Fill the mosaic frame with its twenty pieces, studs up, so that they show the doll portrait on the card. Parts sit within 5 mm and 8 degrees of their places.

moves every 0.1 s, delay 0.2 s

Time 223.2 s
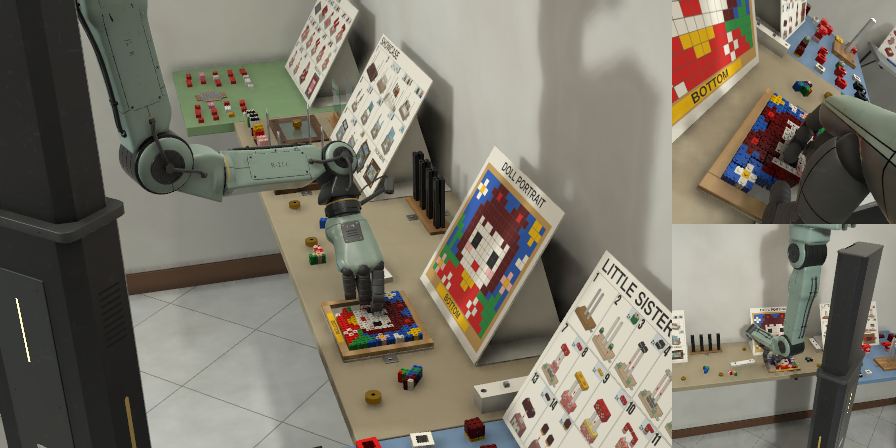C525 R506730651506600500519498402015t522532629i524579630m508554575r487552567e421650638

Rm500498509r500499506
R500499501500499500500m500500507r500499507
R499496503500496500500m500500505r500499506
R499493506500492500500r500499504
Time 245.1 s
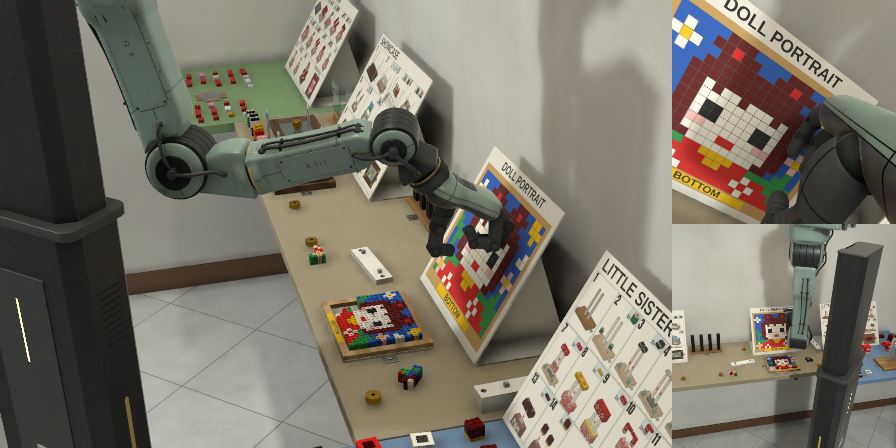C525 R547694623500600503597499524029t522523628i522590630m508553589r487548579e436648627

R485509474500473500500
R479514471500472499500
R475518471500473499500
R470524471500473500500
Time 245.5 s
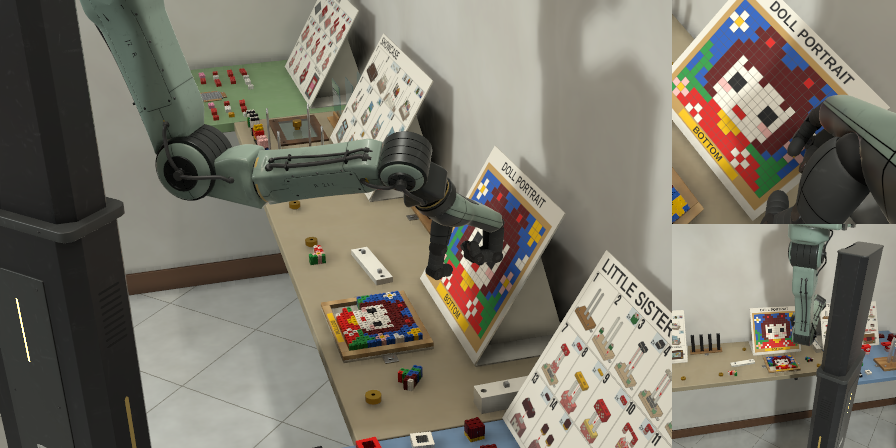C525 R541697612501600502580498560029t522523628i522590630m508553589r487548579e441646620

R470529474499476500500
R473533479499480501500
R478534485499486501500
R484533490
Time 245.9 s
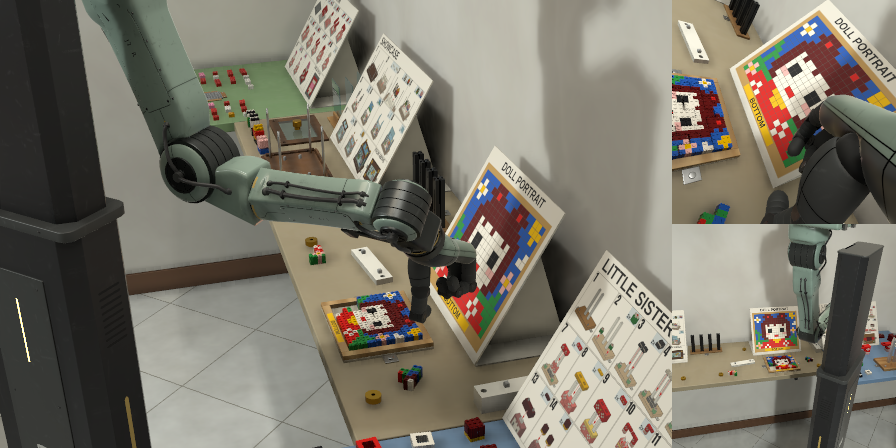C525 R529708600502600502551497586029t522523628i522590630m508553589r487548579e444644613

R490530494
R495524497
R498517499
R499508500
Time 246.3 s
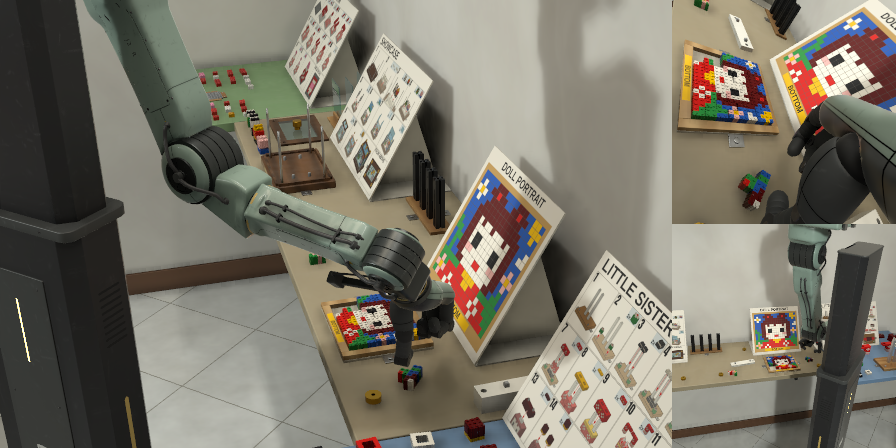C525 R522722596501600502543498590029t522523628i522590630m508553589r487548579e445643610

hold
R499500500500499500500
hold
hold
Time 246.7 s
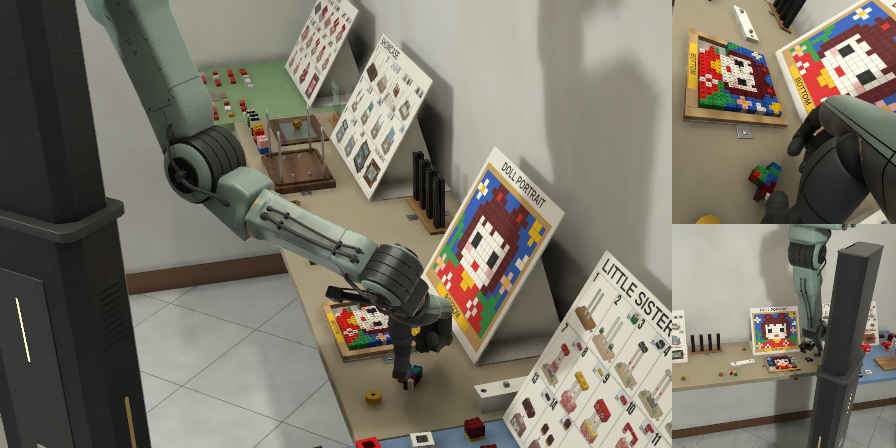C525 R522726596501600502543498590029t522523628i522590630m508553589r487548579e445643610

R501505500
R501511501
R500512501
R500511500
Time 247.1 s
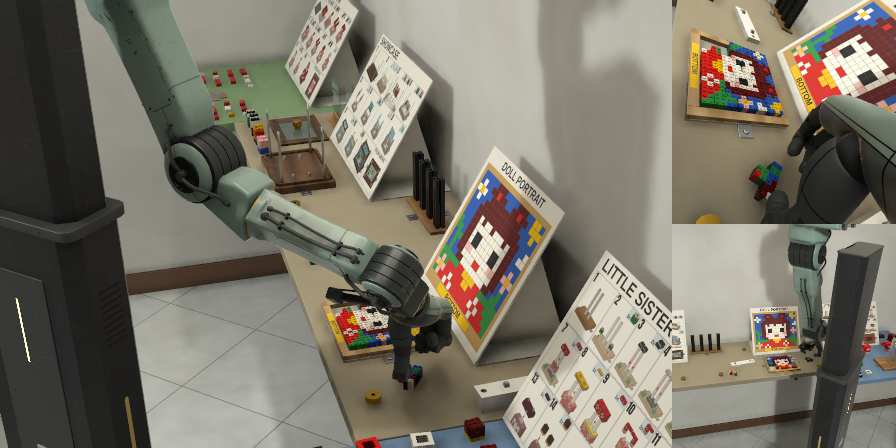C525 R522727596501600502542498590029t522523628i522590630m508553589r487548579e446642609

R500508499
R500505499
hold
hold
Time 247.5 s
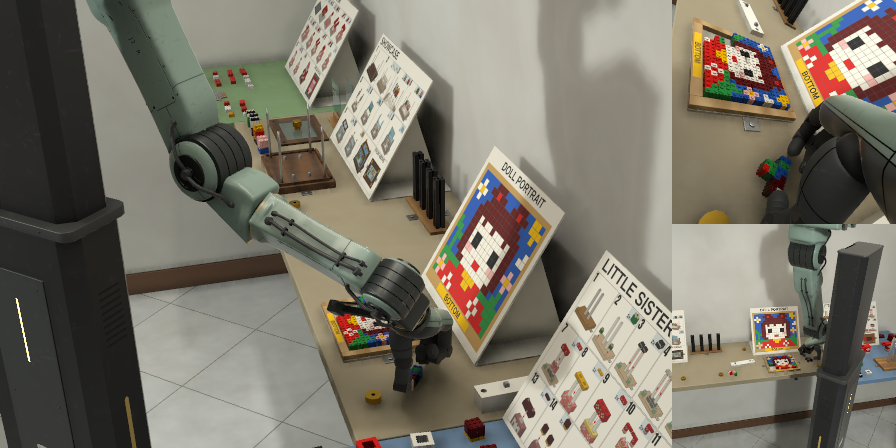C525 R522732596501600502543498590029t522523628i522590630m508553589r487548579e448641608

hold
Rt500503500i500497500
Rt500505500i500495500
hold
Rt500504500i500495500
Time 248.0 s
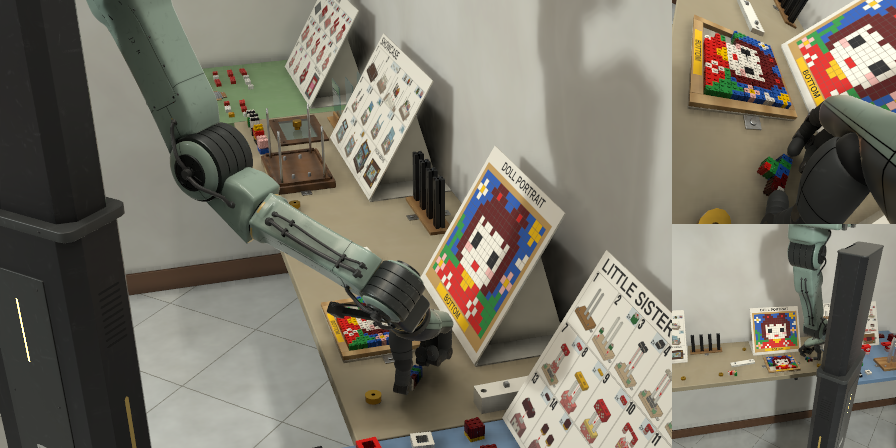C525 R522732596501600502543498590027t522524628i522588630m508553589r487548579e448641608

Rt500501500i500498500
Rt501503499i501496498m500500497r500500498
Rt501505498i501494497m500500496r500500496
Ri501494498m500500496
R500496501t500506498i501493498m500500496r500500496
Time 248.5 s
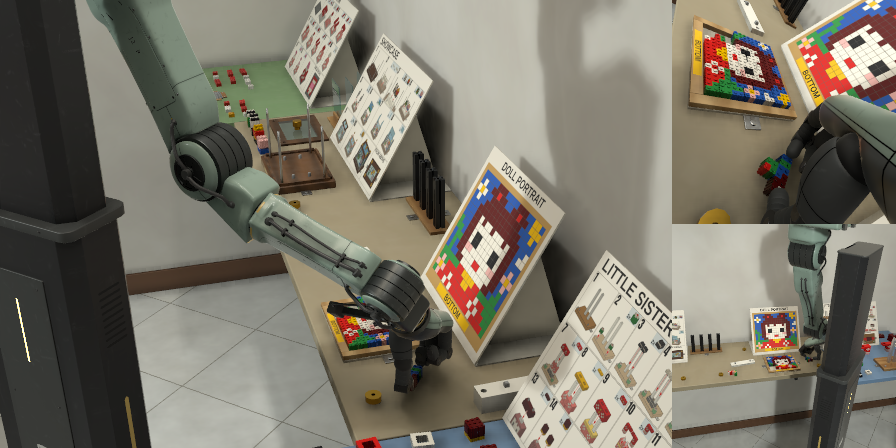C525 R522732596501600502543498590025t522526629i522586630m508553588r487548578e448641608

R500489501m500500496r500500497
R499484506m500500496r500500497
R497483516m500500496r500501497
R494487529500498500500
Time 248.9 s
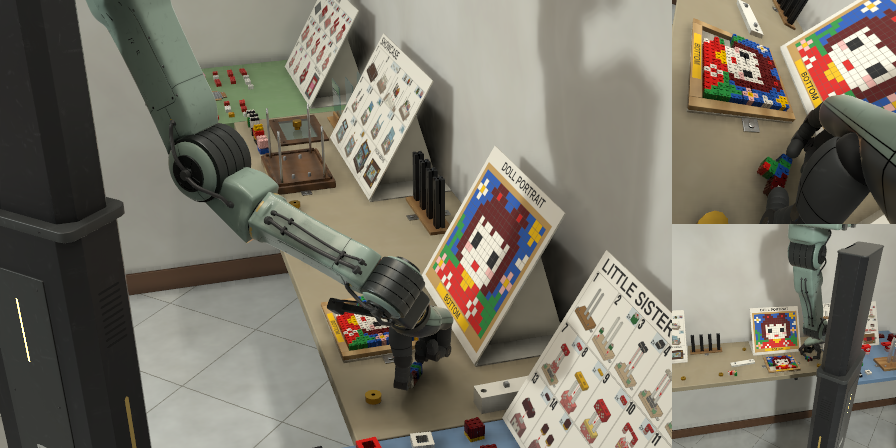C525 R522729596501600502543498590025t522526629i522586630m508553582r487549573e446643610

R490491543500494500500m500500497r500501497
R486494552500489500500m500501497r500501497
R481497556501484501500
R478498555501481501500m500501498r500501498
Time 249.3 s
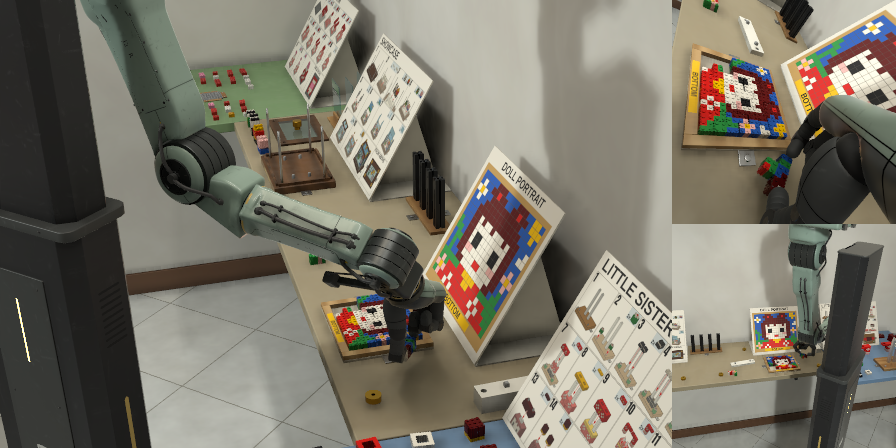C525 R518723614501600501534499594025t522526629i522586630m508553577r487550569e437647620

R476498553501480501500
R475498549501480501500
R476499543501481501500
R478499536501483501500
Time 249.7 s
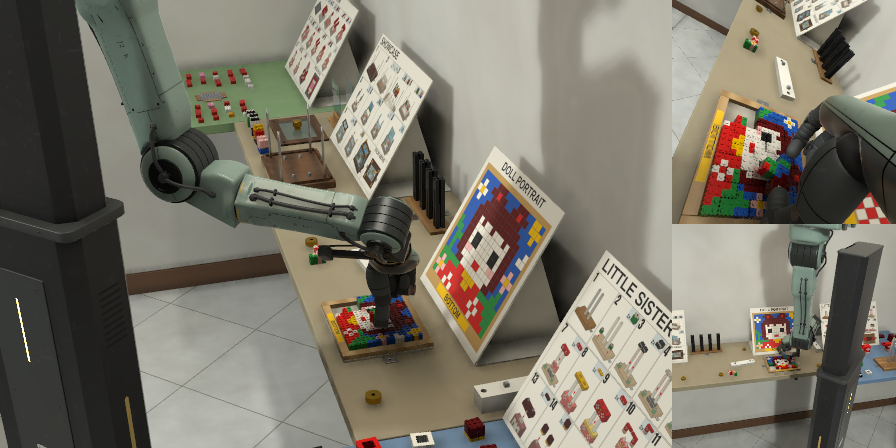C525 R508722638499600501505499600025t522526629i522586630m508554576r487551567e431649628

R481500528502484501500
R487503519502488501500
R492508511501493501500
R496507505501496501500
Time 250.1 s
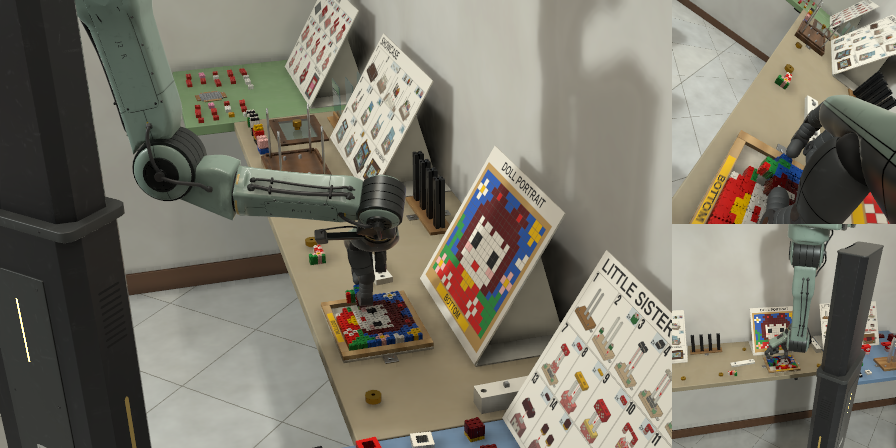C525 R501722650498600501483499599025t522526629i522586630m508554576r487551567e428650631

R499503501
R500501500500500500500
hold
hold
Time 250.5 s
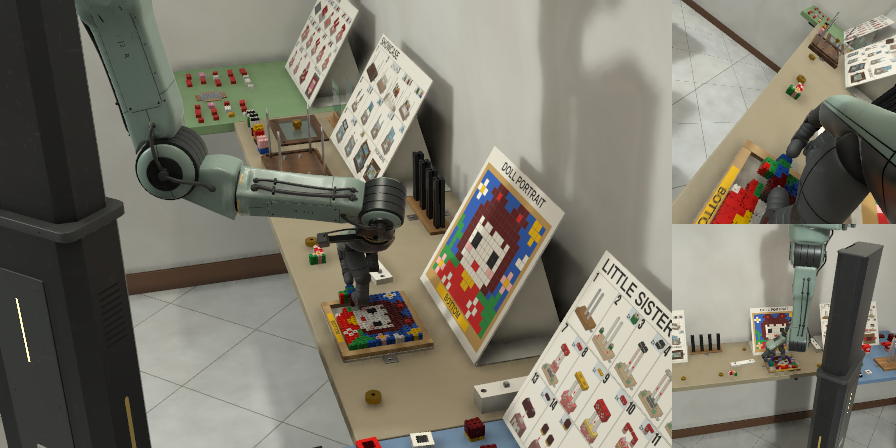C525 R499725652497600501479498598025t522526629i522586630m508554576r487551567e429649631

R502501499500500501500
R503502499500500502500
R502503499
R500504500
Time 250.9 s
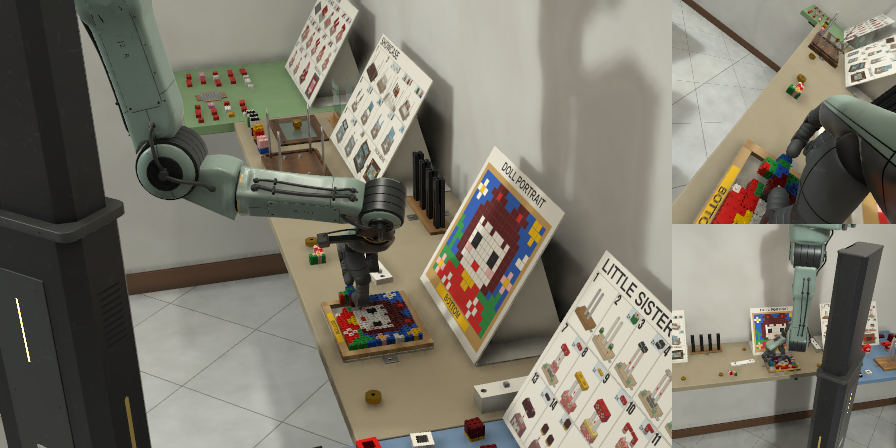C525 R500725652496600501479498598025t522526629i522586630m508554576r487551567e431649631

R500505500
R500505500
R500504499
R501502499
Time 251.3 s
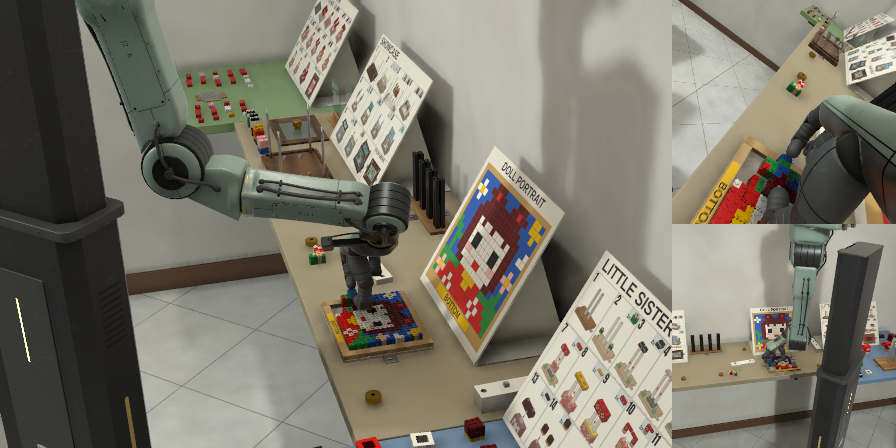C525 R500727652495600501479498598025t522526629i522586630m508554576r487551567e432649630

R500502499
R500502500
R500503500
R500503500
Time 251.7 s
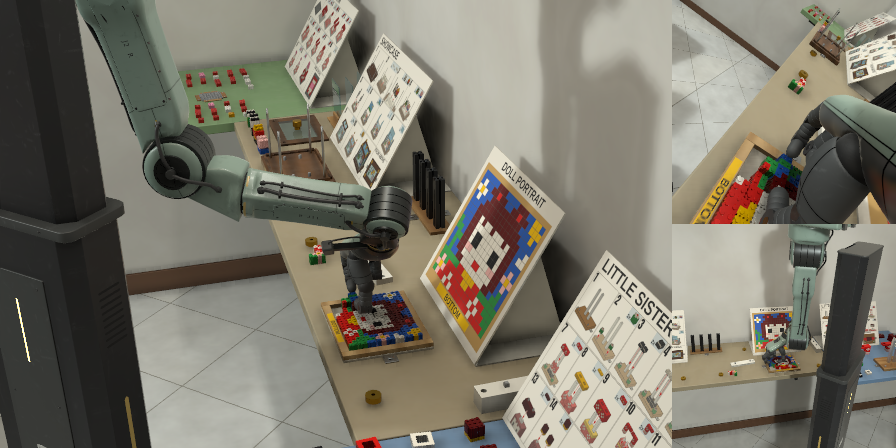C525 R500728651495600501479498598025t522526629i522586630m508554576r487551567e432649630

R500502500
hold
hold
hold
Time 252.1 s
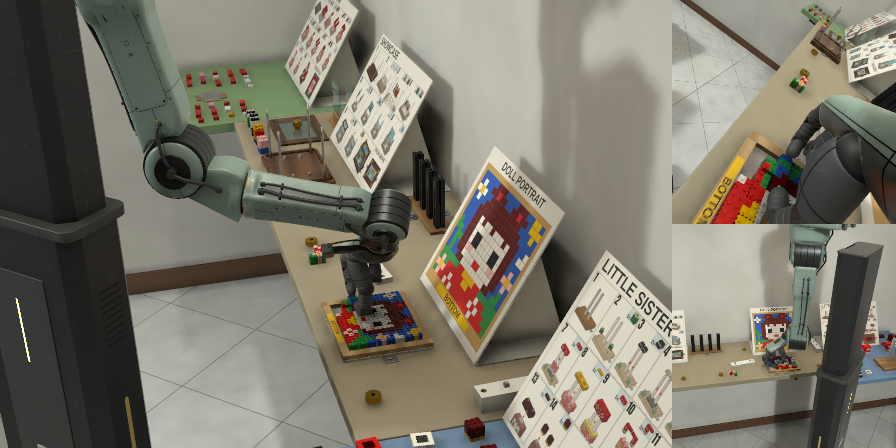C525 R500729651495600501479498598025t522526629i522586630m508554576r487551567e432649630

hold
Rt500503499i501496499
R500501500t499500500i500499500
Rt500499500i500501500
hold
Rt500498500i500502500
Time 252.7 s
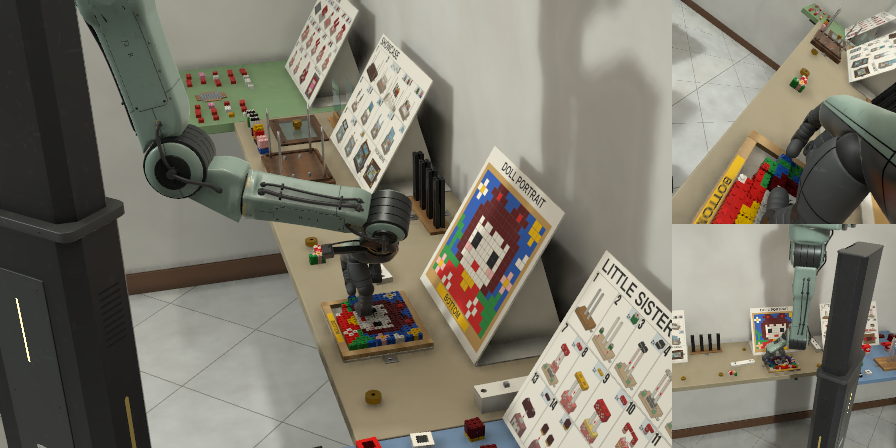C525 R500730651495600501479498598026t522526629i522586631m508554576r487551567e432649630

Rt500497500i500503500m500499506r500498505
Rt500498500m500499507r500497507
Rm500500507r500498509
R499497503m500500507r500500507
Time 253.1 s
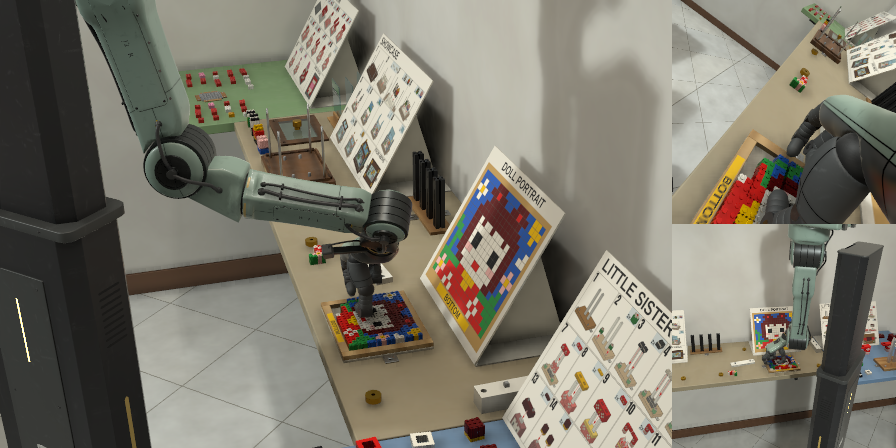C525 R500729651495600501479498598029t522523629i522590631m508553581r487549572e432649630

R498493509m500499506
R495493519i499500500m500499505r500500502
R491497530r500500501
R488500541r500500501
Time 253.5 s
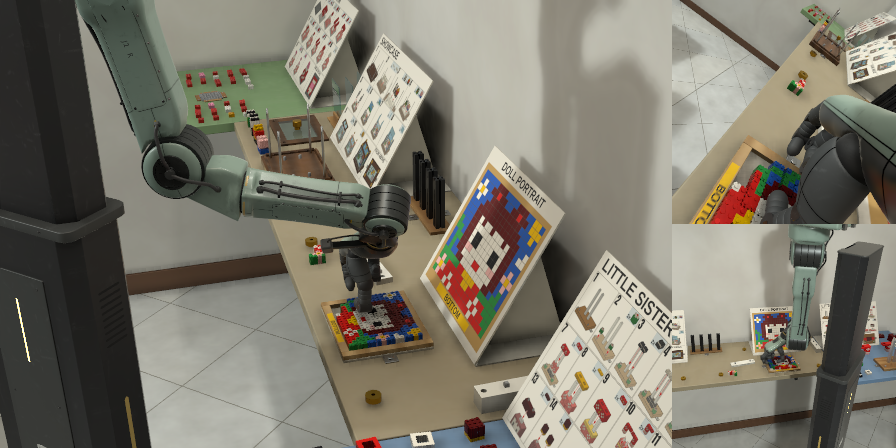C525 R499727656495600501479498598029t522523629i522590631m508552588r487548579e430649631

R486500549501499499500
R484499554
R482498555501500499500
R482496554501500498500
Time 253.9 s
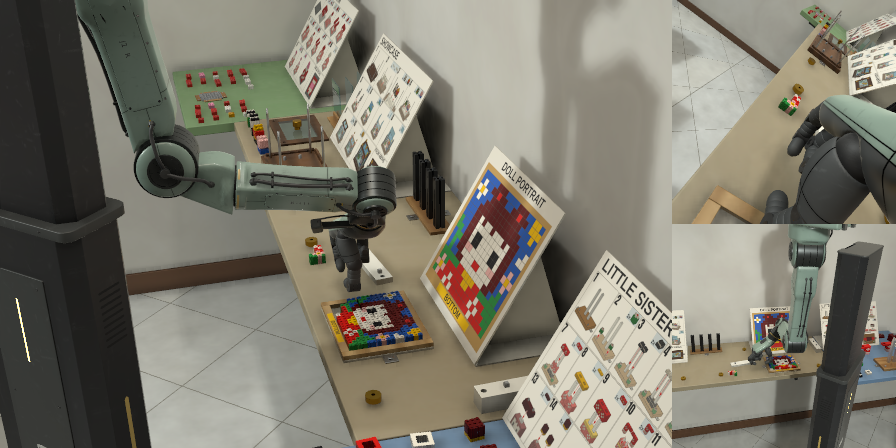C525 R494727677496600501478499597029t522523629i522590631m508552590r487548579e425650635

R482495551
R484495545502500499500
R487496538502500499500
R489498530502500499500
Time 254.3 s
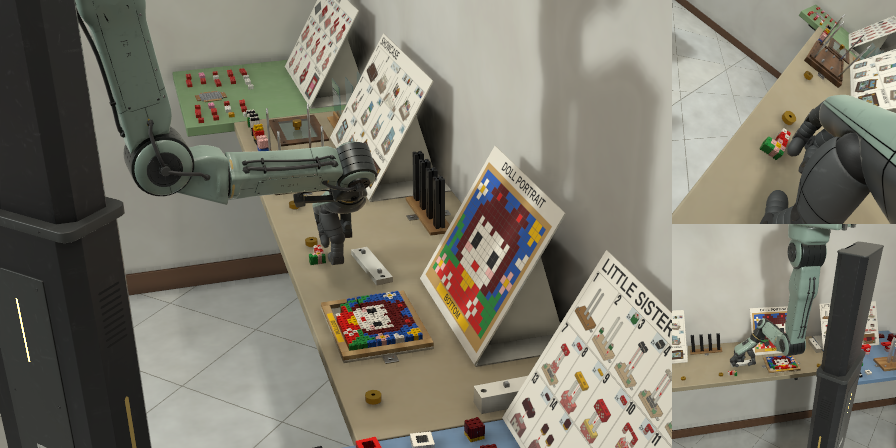C525 R486725699498600500477499597029t522523629i522590631m508552590r487549579e422650637

R492501522502500499500
R495502513
R498501505
hold
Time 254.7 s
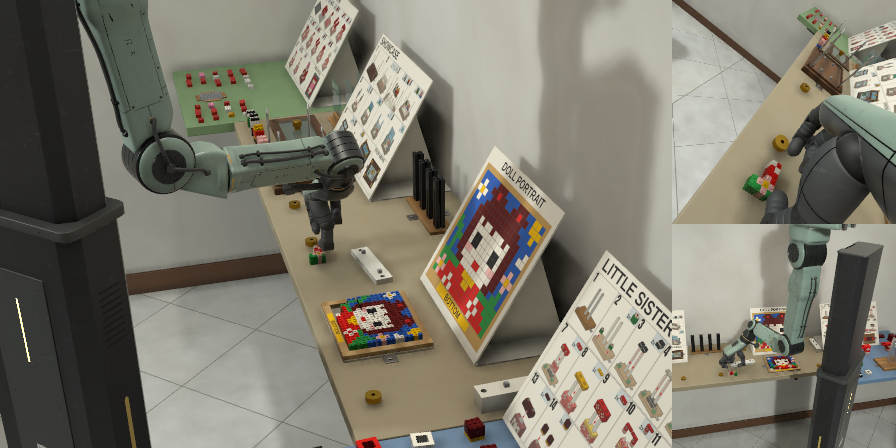C525 R483725709499600501477499597029t522523629i522590631m508552590r487549579e422650639

hold
hold
R500506499
R500512499
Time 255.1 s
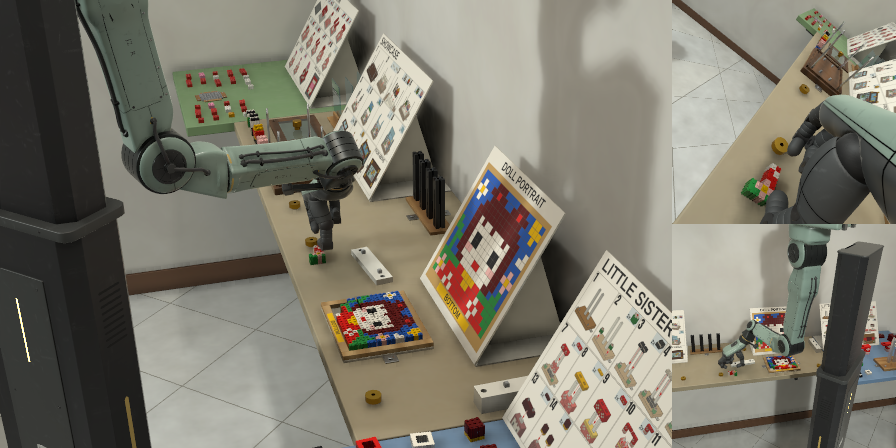C525 R483726709499600502477498597029t522523629i522590631m508552590r487549579e422650639

R500513499
R500511500
R500508500
R500505500
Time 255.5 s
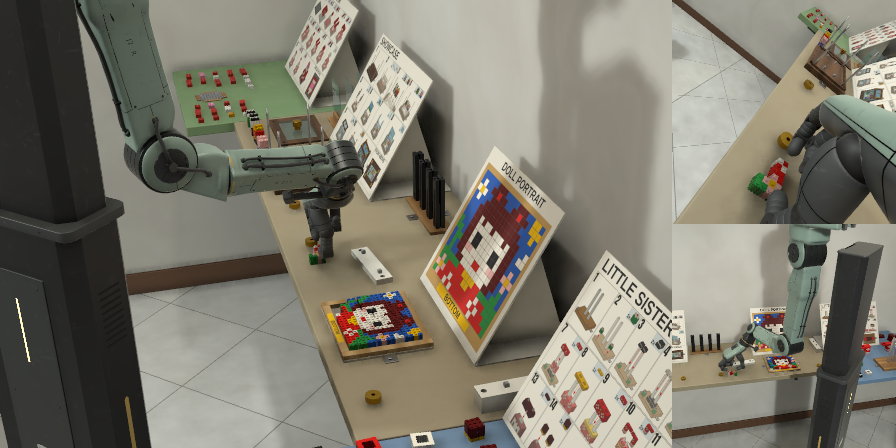C525 R483731709499600502477498597029t522523629i522590631m508552590r487549579e423650639

hold
hold
hold
Rt500503500i501497500
Rt500504500i501495500
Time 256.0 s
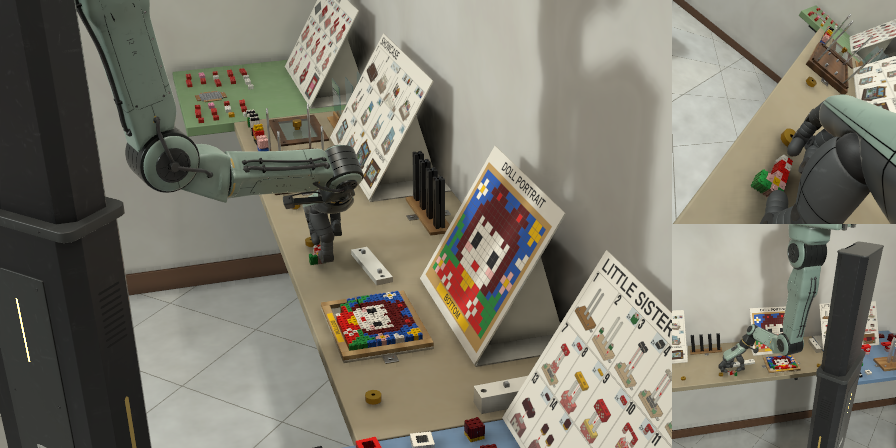C525 R483732709499600502477498597029t522523629i522590631m508552590r487549579e424650639

Rt500504500
Rt500504500i500495500
Rt500501499i500498499
Rt500503499i500496499m500500498r500500498
Rt500505498i501494497m500500496r500500496
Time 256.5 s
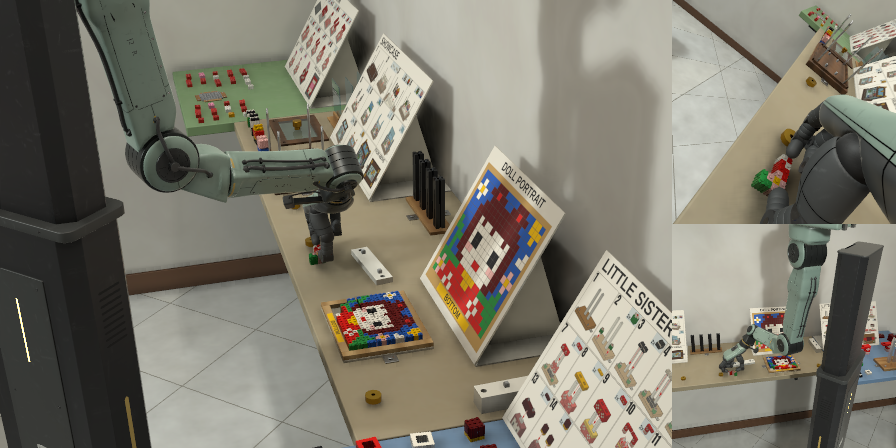C525 R483732709499600502477498597024t522526629i522586631m508552590r487549579e424650639

Ri501494498
R500497500m500500496r500500496
R500490500t500506498m500500496r500500497
R502487500500506500500m500500496r500500497
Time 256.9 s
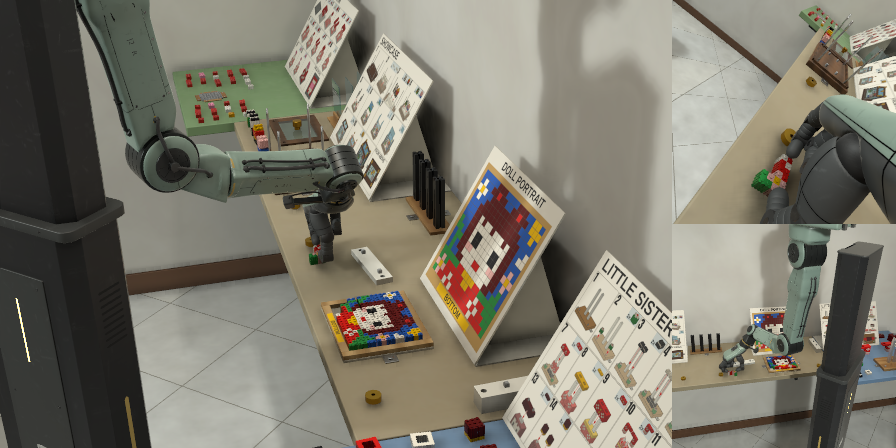C525 R483731709499600502477498597024t522526629i522586631m508552585r487549575e424650639

R505489499500515500500m500500496r500501497
R508491496500523500500
R513491494500530500500m500500496r500501497
R514491492500534500500
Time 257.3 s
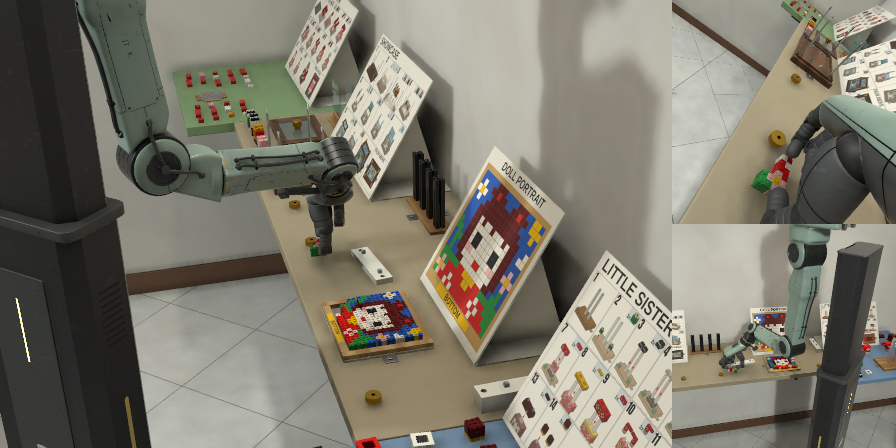C525 R486726708500600502504498600024t522526629i522586631m508552580r487550571e418651636

R513492490500533500500m500501497r500501497
R512494489500531499500
R511495489500529499500
R509495489500526499500
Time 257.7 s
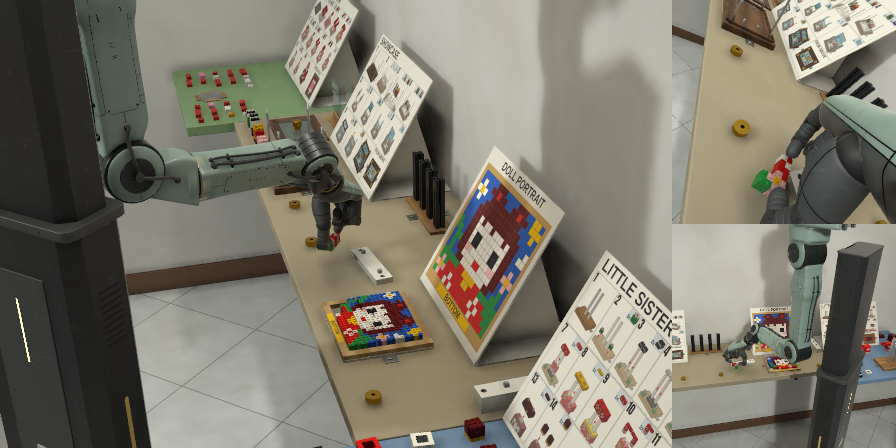C525 R491723704500600502547498589025t522526629i522586631m508553576r487551568e409651631

R508496488500525499500
R507497487500525500500
R506497486500525500500
R505497486499524499500
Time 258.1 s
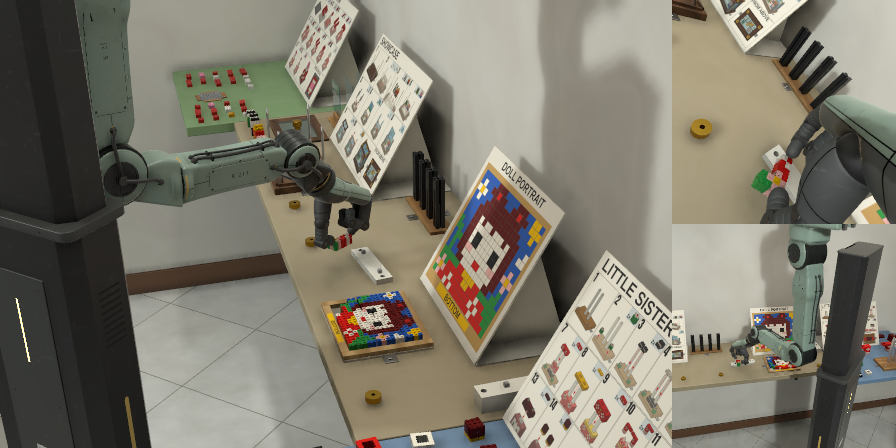C525 R495721698500600503577498563025t522526629i522586631m508553576r487551567e404651627

R504497484499525499500
R504497483499526500500
R503499482499526500500
R502499480499527500500
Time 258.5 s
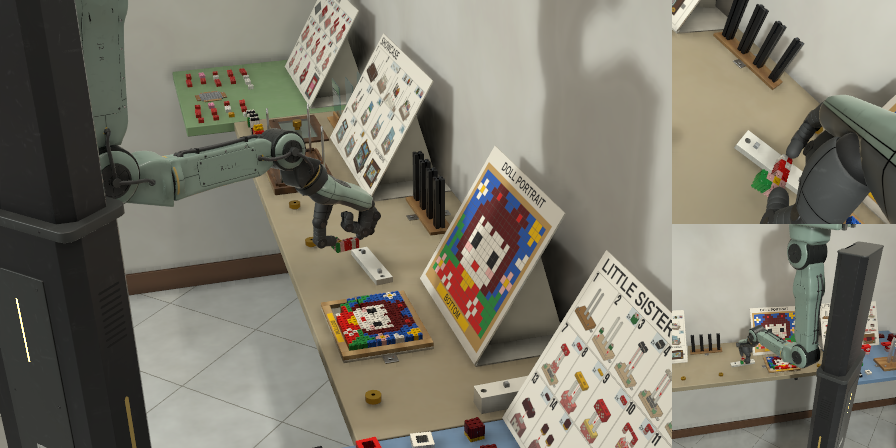C525 R497719691501600502596498529025t522526629i522586631m508553576r487551567e401650625

R501499477499529500500
R500500473499532500500
R498501470499535500500
R496501467499537500500
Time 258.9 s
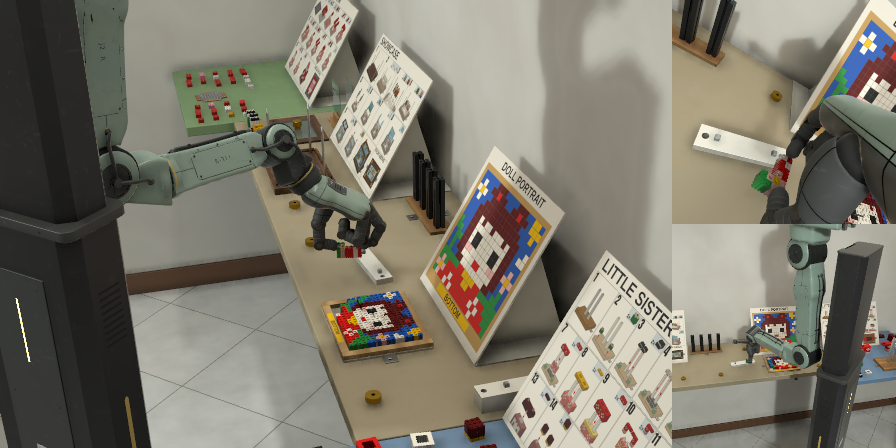C525 R497719679502600502598499478025t522526629i522586631m508553576r487551567e402650624

R495502465499537500500
R493503464499537500500
R492504464498537501500
R491504467498534501500
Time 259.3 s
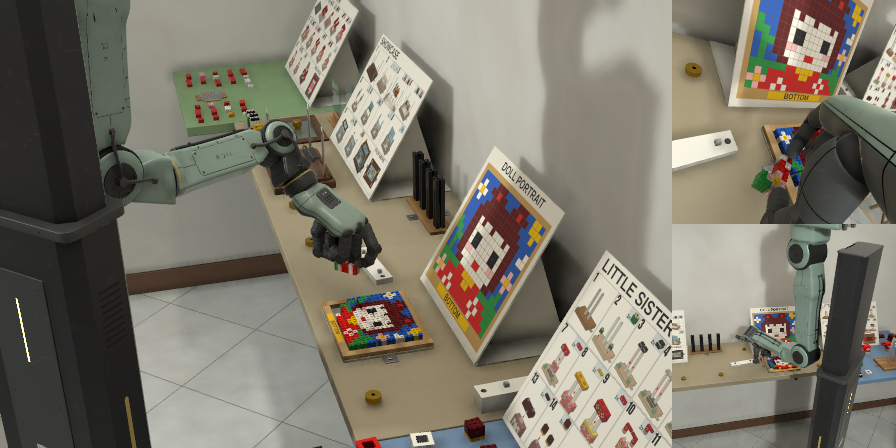C525 R494720664504600501570499429025t522526629i522586631m508553576r487551567e403650625

R491504471499531501500
R492504476499527501500
R494504482499522501500
R496507488499515501500
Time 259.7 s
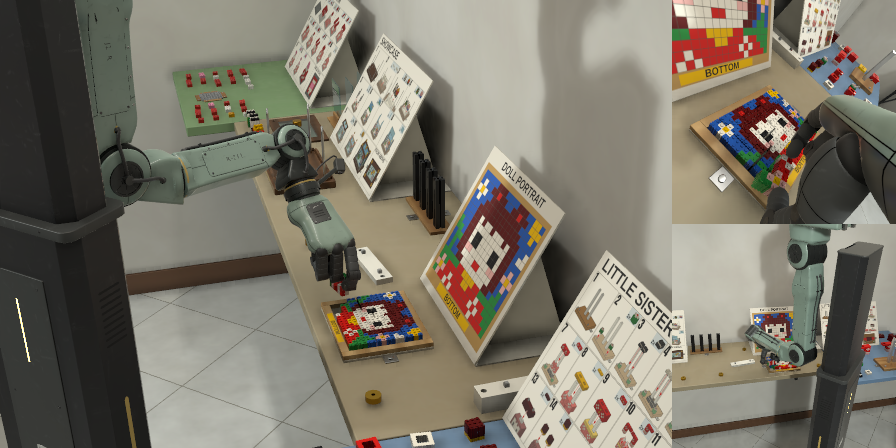C525 R491721653503600500537499407025t522526629i522586631m508553576r487551567e406651628

R497509494499509501500
R499506498
R500502500499501500500
hold
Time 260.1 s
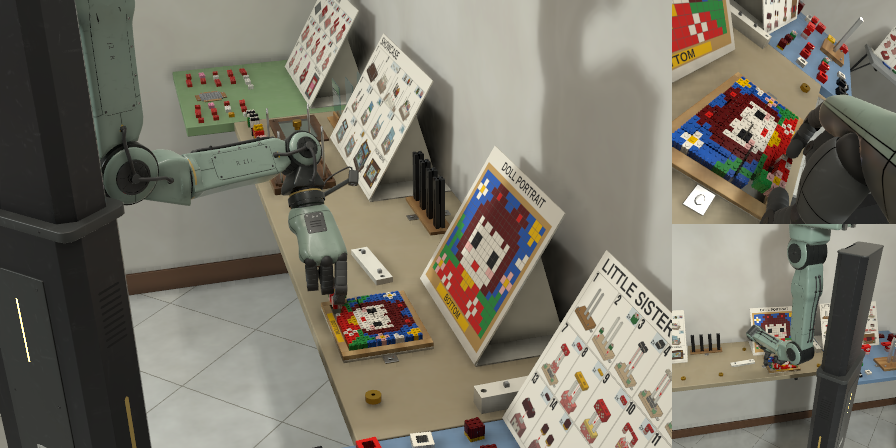C525 R490724650503600499521499402025t522526629i522586631m508553576r487551567e408651630

hold
R499501500499500499500
R499502500
R499503500499500499500
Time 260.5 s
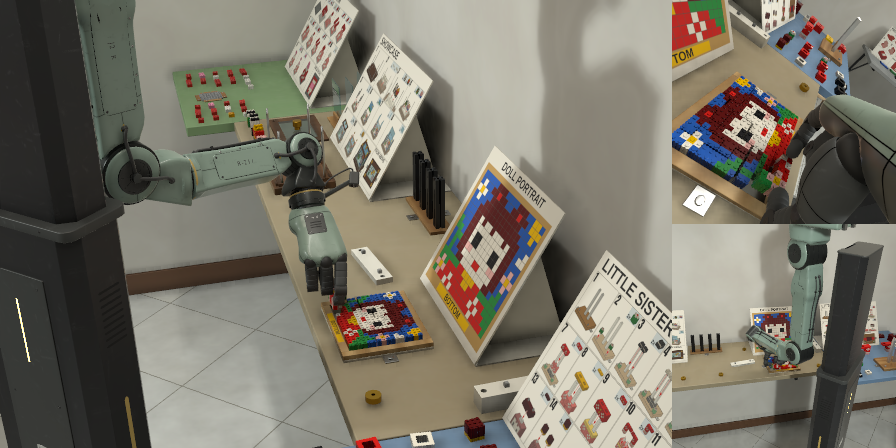C525 R489725650504600498521497402025t522526629i522586631m508553576r487551567e409651630

R500504500
R500505500
R500506500
R502504500
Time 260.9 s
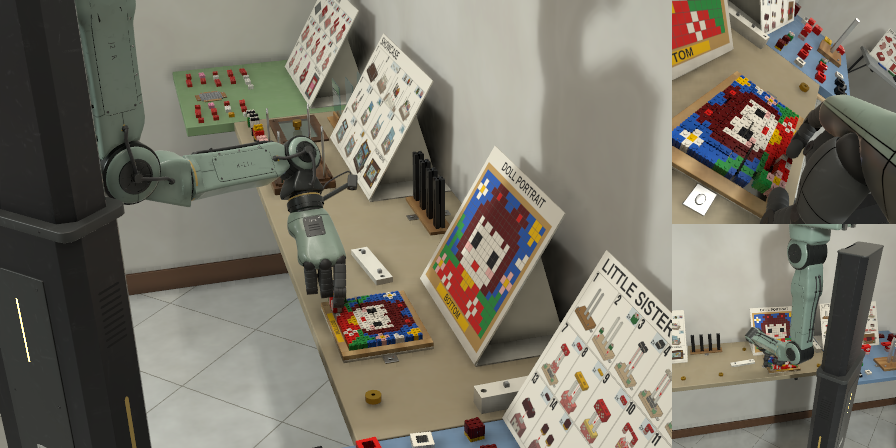C525 R489726650504600497521496402025t522526629i522586631m508553576r487551567e409651631

R504502500
R503502500
R501502500
R500503500
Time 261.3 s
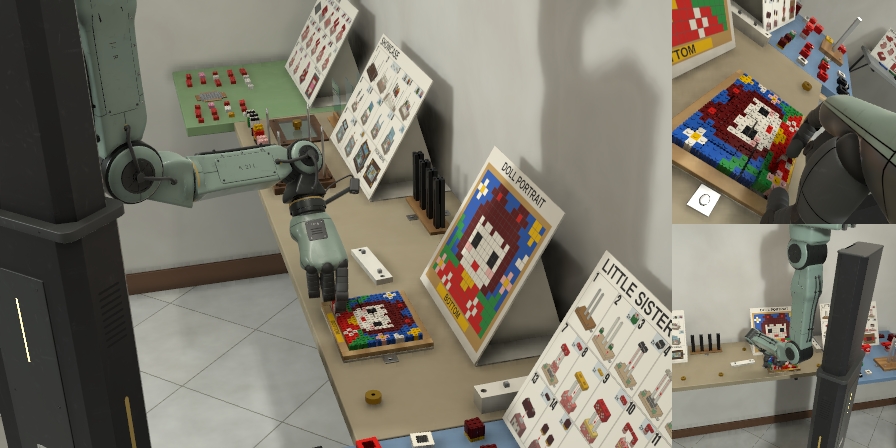C525 R490728650504600497521496402025t522526629i522586631m508553576r487551567e410651631

R500504500
R499503501
R498502501
hold
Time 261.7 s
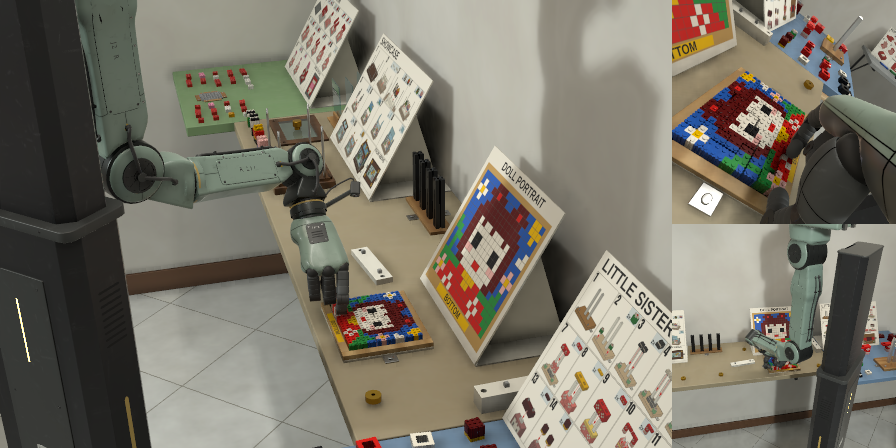C525 R490729650504600497521496402025t522526629i522586631m508553576r487551567e410651631

hold
hold
Rt500503499i501497499
Rt499500500i500499500
Rt500499500i500501500
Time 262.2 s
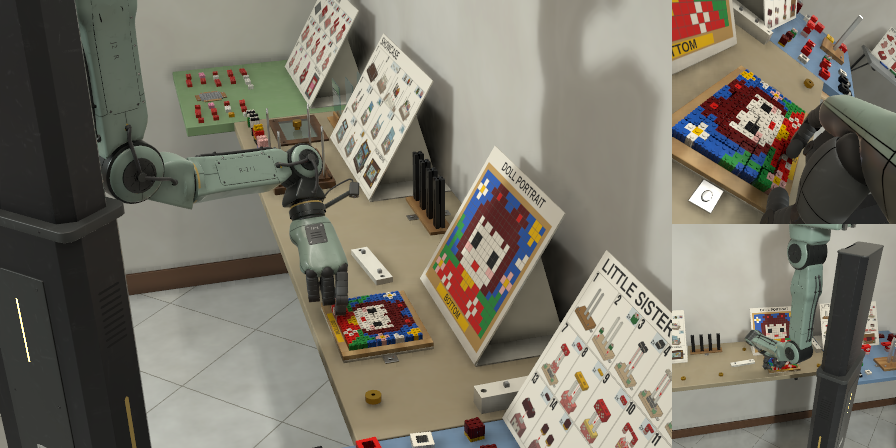C525 R490730650504600497521496402025t522526629i523586631m508553576r487551567e410651631

hold
Rt500498500i500502500
Rt500498500i500503500m500499506r500498505
Rt500498500m500500507r500497507
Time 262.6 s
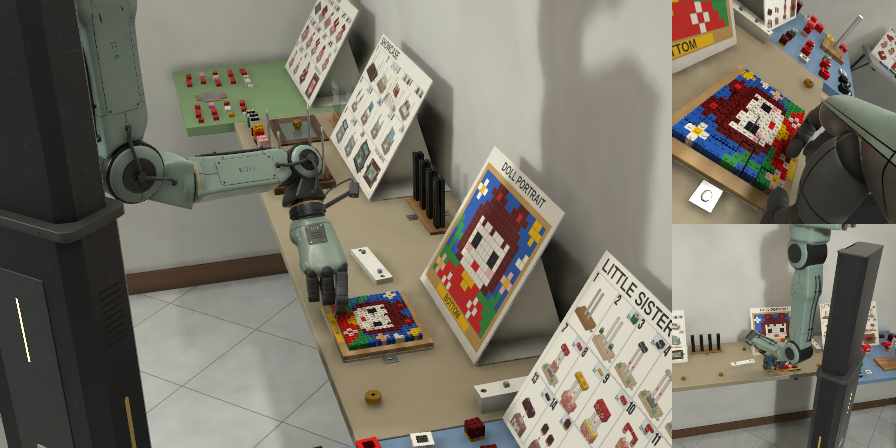C525 R490730650504600497521496402027t522525629i522587631m508553576r487551567e410651631

Rm500500507r500499509
R500495500m500500507r500500507
R500486500m500499506
R499477499m500500504r500500502
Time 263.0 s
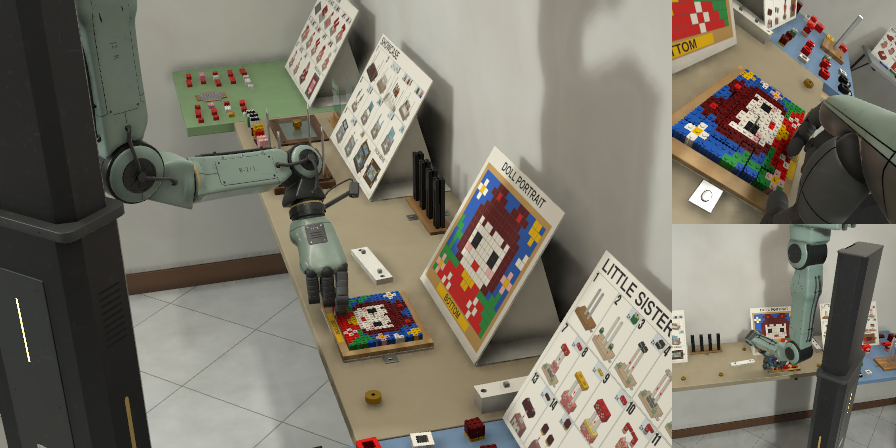C525 R490729650504600497521496402029t522523629i522590631m508553585r487548577e410651631

R497469497r500500501
R495468493500500501500
R492471488501500502500
R492477487502500503500
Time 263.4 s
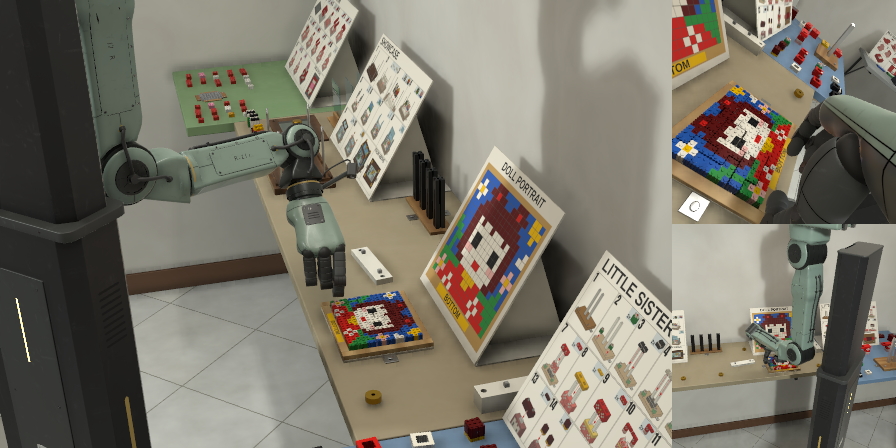C525 R489716648504600497521497402029t522523629i522590631m508553589r487548579e406651629

R495482492502500503500
R498489496
R500496499500500501500
hold
